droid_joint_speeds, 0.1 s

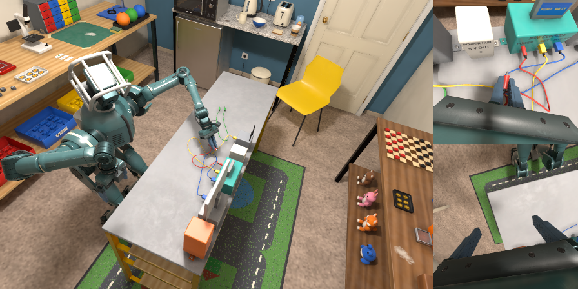R joints -5 124 31 106 -50 101 -148, 339 -340 262, 0 0 -100, 0 100 0, 110. L joints 119 54 -123 107 -95 45 34, 555 224 76, 54 -23 -81, -38 -92 1, 11. Torso joints 246. Base. Camera 845 -765 1160, -19 67 -72, 92 38 11

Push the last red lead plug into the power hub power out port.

[0.00, 0.00, 0.00, 0.00, 0.00, 0.00, 0.00, 0.00, -0.13, -0.27, -0.04, -0.29, -0.49, 0.32, 1.22, 1.00, -0.001, 0.000, 0.000, 0.00]
